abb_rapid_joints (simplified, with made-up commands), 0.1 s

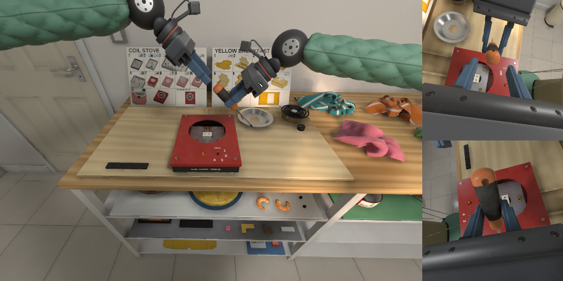R joints 102 53 -91 122 118 -52 -26, 636 -47 219, 0 71 -71, 100 0 0, 31. L joints 113 48 -93 119 125 -55 -24, 636 23 297, -1 -67 -75, -100 0 0, 52. Torso joints 589. Base. Camera 146 1 476, 75 1 -66, 2 -100 0
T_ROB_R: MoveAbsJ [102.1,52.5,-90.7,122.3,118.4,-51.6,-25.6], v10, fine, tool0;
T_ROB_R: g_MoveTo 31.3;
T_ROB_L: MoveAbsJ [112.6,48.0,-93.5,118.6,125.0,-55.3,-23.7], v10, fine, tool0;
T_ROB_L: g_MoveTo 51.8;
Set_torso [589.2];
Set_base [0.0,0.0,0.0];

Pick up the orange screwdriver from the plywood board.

T_ROB_R: g_MoveTo 0.0;
T_ROB_L: MoveAbsJ [111.4,46.4,-94.2,119.0,122.8,-53.3,-22.3], v150, fine, tool0;
Set_base [-0.1,-0.1,0.0];
